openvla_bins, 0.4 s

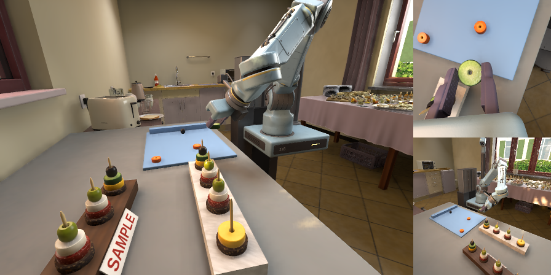R 38 -49 585, -44 53 72, 75 -23 62, 33. Camera 269, -4 -95 -32

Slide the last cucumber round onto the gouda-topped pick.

131 141 84 131 77 111 101
